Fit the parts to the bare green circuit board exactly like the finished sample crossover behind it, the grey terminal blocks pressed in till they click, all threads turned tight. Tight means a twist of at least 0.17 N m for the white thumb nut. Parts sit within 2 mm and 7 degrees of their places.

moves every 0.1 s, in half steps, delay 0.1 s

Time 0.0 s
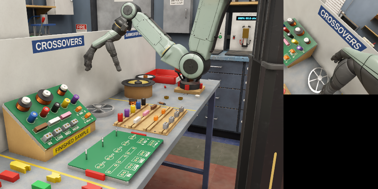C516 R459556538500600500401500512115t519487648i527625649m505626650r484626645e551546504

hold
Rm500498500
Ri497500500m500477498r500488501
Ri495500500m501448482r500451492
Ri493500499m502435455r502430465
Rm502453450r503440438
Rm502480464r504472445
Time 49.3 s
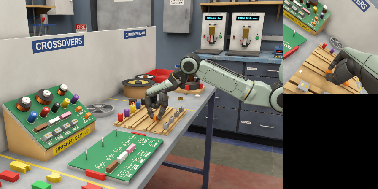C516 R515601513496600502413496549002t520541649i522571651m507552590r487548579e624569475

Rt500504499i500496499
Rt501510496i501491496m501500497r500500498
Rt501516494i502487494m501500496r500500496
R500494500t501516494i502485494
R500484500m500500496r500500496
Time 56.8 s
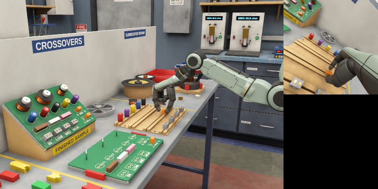C516 R525601533496600502413496550010t519536649i521577650m508552590r487548580e626569478

R502500500i501494500
Rt500504500i500494500
R500500500t500504500i501494500
Rt500504500i501494500
Rt500502499i500496499
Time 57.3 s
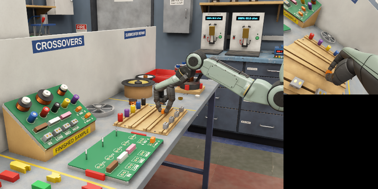C516 R525601533496600502413496550002t519540649i522570651m508552590r487548580e626570478

Rt501508497i501492496m500500497r500500498
Rt501514495i502487494m500499496r500500496
Rt502515495i503486495
R500498500m500500496r500500496
R500488500m500500496r500500497
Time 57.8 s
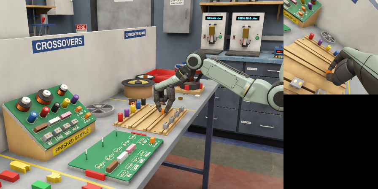C516 R525601533496600502413496550000t520542648i522568650m508551586r487548576e626570478

R500476498m500500496r500500497
R496464490i501486495m500500496r500501497
R490458476
R480470448m500500496r500501497
R472488424
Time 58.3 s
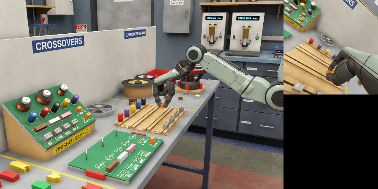C516 R524594531496600503413495550000t520542648i522568650m508552580r487549571e624569479

R468498412m500501497r500501497
R468498408
R468500406
R466502406m500501499r500502499
R466500406
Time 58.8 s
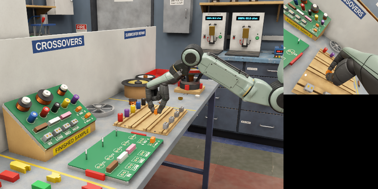C516 R514592504496600503413495550000t520542648i522568650m508553577r487550568e623569475

R466500406
R466500406
R466500406498498500500
R466500408
R466500410
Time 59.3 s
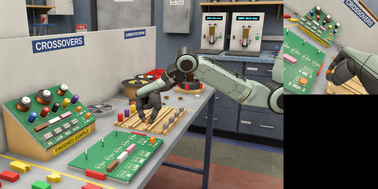C516 R506592481497600503413496549000t520542648i522568650m508554576r487552567e617568470

R472510424
R480522444
R488526468
R498524490
R500514498
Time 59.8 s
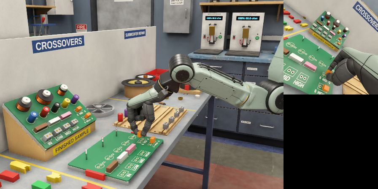C516 R499597462497600503413496549000t520542648i522568650m508554576r487552567e610566465

hold
hold
hold
R502500502
hold
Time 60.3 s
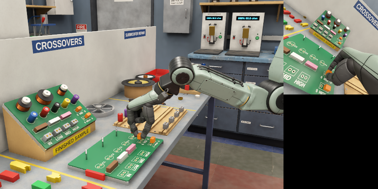C516 R499598462496600502413496549000t520542648i522568650m508554576r487552567e611567465

hold
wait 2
R502500500500502502500
R502504500
R502508498
R500510498
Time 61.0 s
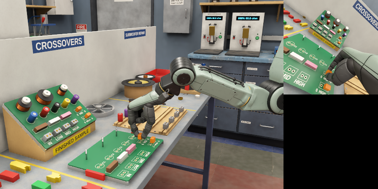C516 R500599463496600502413495550000t520542648i522568650m508554576r487552567e612567466

R500510500
R500508500
hold
hold
hold
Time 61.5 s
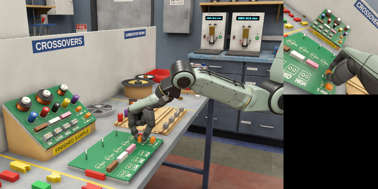C516 R500601462496600502413495550000t520542648i522568650m508554576r487552567e612567466

Rt501507498i501493498
R500498502t500501500i500499500
R500496502t500499500i500501500
hold
R500498500t500499500i500501500
R500496500t500499500i500501500
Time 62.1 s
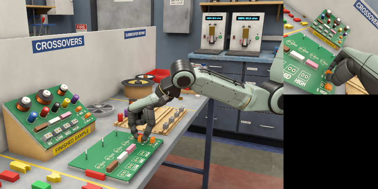C516 R500600463496600502413495550003t519540648i522570650m508554576r487552567e612567466

R500488500t500498500i499502500
R502480500t501499500i500501500
R506464506t500496500i499505500m500500502r500499502
R516454514t500495500i499506499m500501505r500498506
R538466532t500496500m500499505
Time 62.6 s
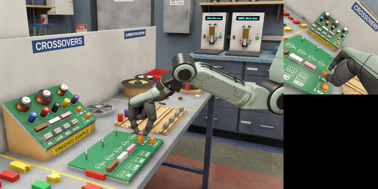C516 R501594463495600502413495550008t519537648i521574650m508554577r487552568e612567466

R560486552m500499508r500499506
R574496564i500502500m500499507r500499506
R578498566502498500500m500501504r500499506
R572502562m500500503r500499504
R562506554m500500502r500499502
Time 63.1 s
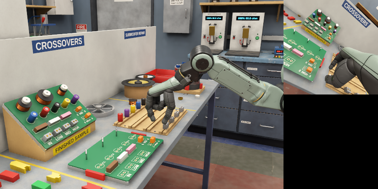C516 R518591478495600503413494549013t519534648i521579650m508553586r487549578e626570470

R544506538
R526506522m500500502
R512504510
hold
hold
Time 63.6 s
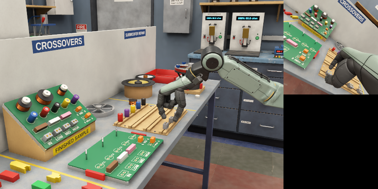C516 R527592486495600503413494549013t519534648i521579650m508553589r487548580e637571471

hold
R500500500
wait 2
R494504512
R488510524
R486522530
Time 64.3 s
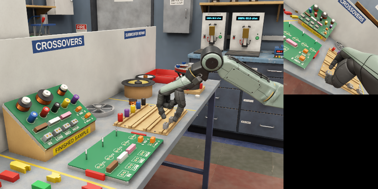C516 R527592487495600503413494549013t519534648i521579650m508553589r487548580e637571471

R488534528
R492534518
R498528506500500500500
R502518500
hold
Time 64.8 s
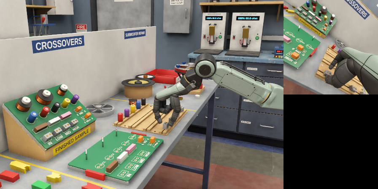C516 R524600492496600503413495549013t519534648i521579650m508553589r487548580e636571471

R500500500
hold
hold
Rt500504500i500497500
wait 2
Rt500503500i500497500
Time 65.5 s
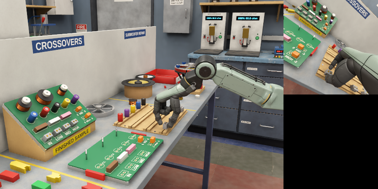C516 R524600492496600503413495549009t520537648i521577650m508553589r487548580e637571471

Rt500503500i500497500
Ri500497500
Rt500500501i501497500
Rt500498500i501497500
Ri501496500
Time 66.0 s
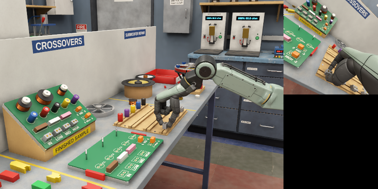C516 R524600492496600503413495549005t520539649i521573650m508553590r487548580e637571471

Rt500502499i500501500
Rt500510498i500494498m500500498r500500499
Rt501518495i501487495m500499496r500500496
Rt502521494i503481493
R500498500t502519494m500500496r500500496
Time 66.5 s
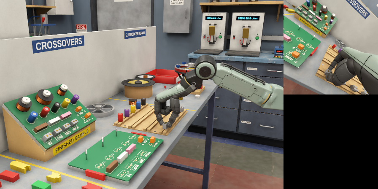C516 R524600492496600503413495549002t519541648i521571650m508553588r487548578e637571471

R500488500m500500496r500500497
R498476498m500500496r500500497
R494460492m500500496r500500497
R490452478m500500496r500501497
R478466452
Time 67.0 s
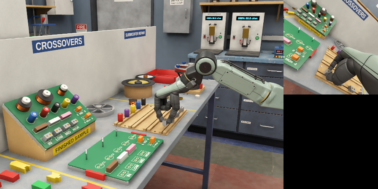C516 R523595492495600503413495549001t519542648i522571650m508552582r487548573e635570471

R466486428m500500497r500501497
R462498414
R458500408m500501497r500501498
R458500406
R458498406r500502499
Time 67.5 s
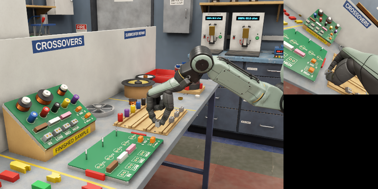C516 R515591472496600503413495549001t519542648i522571650m508553577r487550569e624570469

R458500406
R458500408
R458500408
R458498408
R458498408
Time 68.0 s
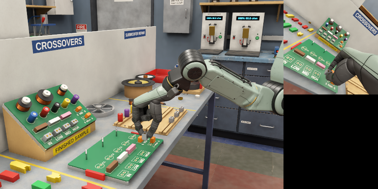C516 R503591446496600503413495549002t519542648i522571650m508554576r487552568e610566460

R458498406
R458500406
R460502412
R468512428
R476524448
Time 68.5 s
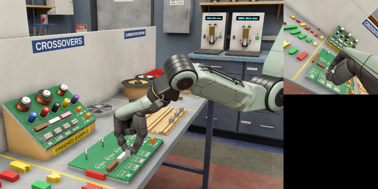C516 R492591421496600503413495549001t519542648i522571650m508554576r487552568e595558447

R488530474
R496526492
R502514500
hold
R500500500
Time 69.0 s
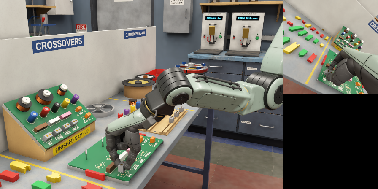C516 R488597413496600503413495549001t519542648i522571650m508554576r487552568e592555444

hold
hold
hold
R500500500500502502500
R500502500502504502500
R500504500502504502500
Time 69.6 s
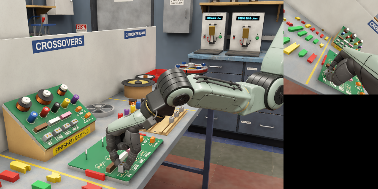C516 R488598413495600503413494550001t519542648i522571650m508554576r487552568e593556444

R500506500502502502500
R500510500
R500512500
R502512500
R498500500
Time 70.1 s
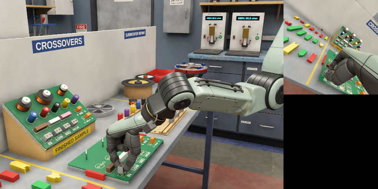C516 R488599413493600504414492551001t519542648i522571650m508554576r487552568e593555443

R498500500
R500502500
hold
hold
hold
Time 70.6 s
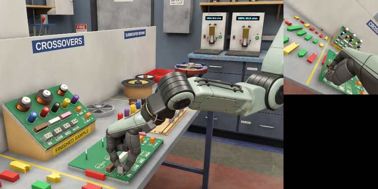C516 R488598413494600504414493551001t519542648i522571650m508554576r487552568e593555443

hold
R500502502
R500500502
R498502502
R498506502
R500510500
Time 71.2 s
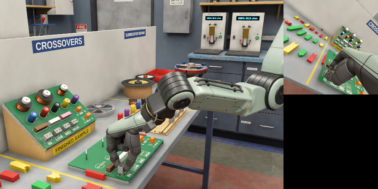C516 R488598413494600504414493551001t519542648i522571650m508554576r487552568e593555443

R500514500
R500516500
R500500500
hold
hold
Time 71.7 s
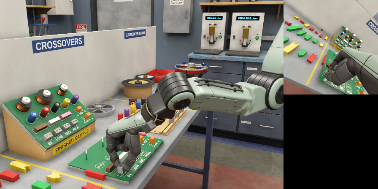C516 R488598413494600504414493551001t519542648i522571650m508554576r487552568e593555443

hold
hold
hold
hold
R504500500
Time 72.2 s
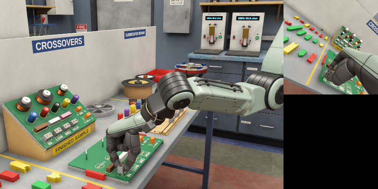C516 R488598413494600504414493551001t519542648i522571650m508554576r487552568e593555443

R504502500
R502506500
R502508500
R502512500
R500514500t504518494m500501500
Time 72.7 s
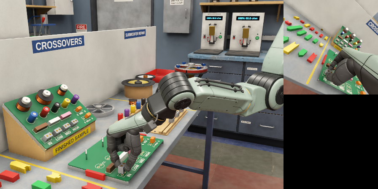C516 R488599413494600504414492551001t519542648i522571650m508554576r487552568e593556443

R500500500500500500500
hold
hold
hold
hold
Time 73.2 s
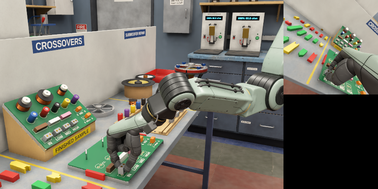C516 R488599413494600504414492551002t520542648i522571650m508554576r487552568e593556443

hold
R500496500500502500500
R502492500502504500500
R502492500
hold
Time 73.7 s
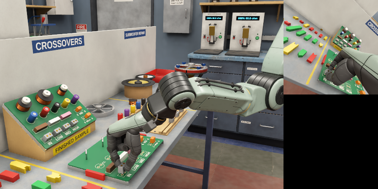C516 R488598413494600505415492552002t520542648i522571650m508554576r487552568e593555443

hold
hold
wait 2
R500502500500498500500
R500506502
R500508502
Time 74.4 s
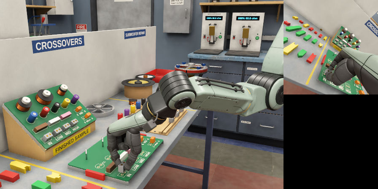C516 R488598413493600505415492552002t520542648i522571650m508554576r487552568e593555443

R500510500502500500500
R500510500
R500508500
hold
hold
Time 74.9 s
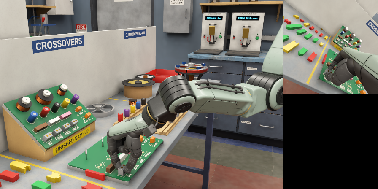C516 R488600413494600506415491551002t520542648i522571650m508554576r487552568e593556443

R500510502t503528488i505471487m500499501
R500516502t505538482i508462480
R500524502t505539481i507462479
R500530502500500500500i507461479
R500534502t506540481i508462480m500501499
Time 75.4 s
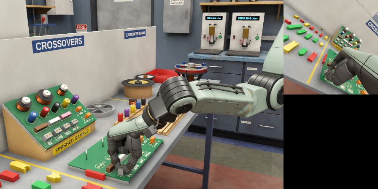C516 R488600413493600506415491551000t519543648i522570649m509553576r487552568e593555443

R500538502
hold
R498534504
R498524504
R498512504
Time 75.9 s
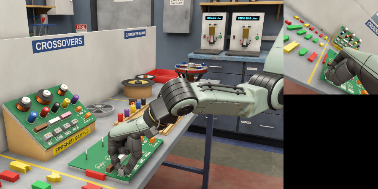C516 R488601413492599505415490552000t518543648i521570649m509554576r487552568e593556443

R498504504
R500496504
R500496504
hold
hold
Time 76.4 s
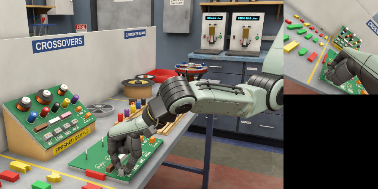C516 R488600413493600506415491551001t519543648i521570649m509554575r487552568e593556443

R498496502t503521492i504479492
R498494502t499500500i500499500
Rt500499500i500501500
R498494502
R500494502t500501499i499501499
R500492502t500501499
R500488500t500499499i499503500
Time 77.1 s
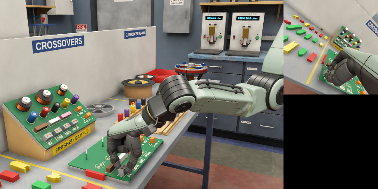C516 R488599413493600506415491551006t519539648i522572649m509554575r487552568e593556443

R502478502
R508466512t500495500i499505501m500499505r500498504
R514460526r500499506
R528472554t501497501m499499509r500499506
R542490578500498498500m499500505r500499507
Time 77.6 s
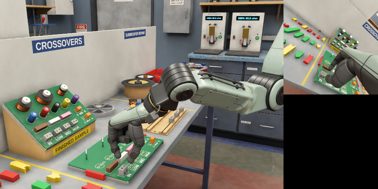C516 R490592416493600506415491551011t519535648i521577650m509553579r487550571e594556444

R548500592498498498500m499501505
R550502596m500500503r500499504
R550502596m500500503r500499502
R550500596500500498500m500500503
R550500596
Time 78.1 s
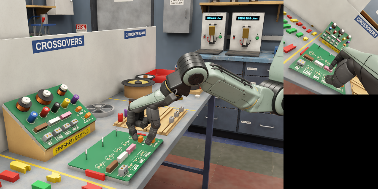C516 R502591440493600504414492551013t520534649i520578650m508553586r487549579e609565458

R550502596500500498500m500500502
R550502596
R550500596
R550500596500498498500
R550500596
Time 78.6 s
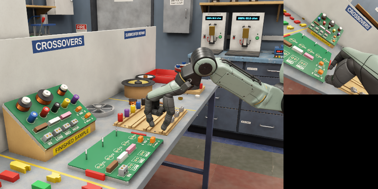C516 R515591464494600503414493550012t520534649i520578650m508553589r487548579e625570468

R548500596
R548502596
R546504590500500500500
R542506578
R530506556
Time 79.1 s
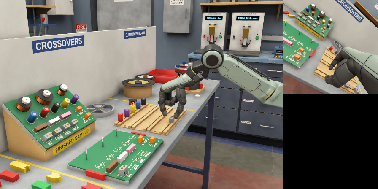C516 R530591493495600502413494549012t520534649i520578650m508553589r487548579e639571471

R518506534
R508504514502500498500
hold
hold
hold
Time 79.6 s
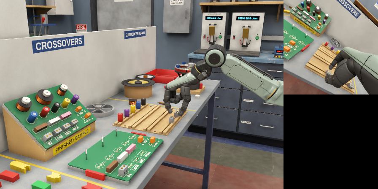C516 R534592502495600502413495549012t520534649i520578650m508553589r487548579e642571470

hold
R494504512
R488510524
R486522530
R486532530
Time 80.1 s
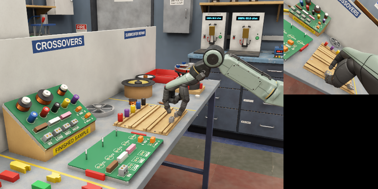C516 R533593504495600502413495549012t520534649i520578650m508553589r487548579e640571470

R492534518
R498528504
R500518500
hold
R500500500
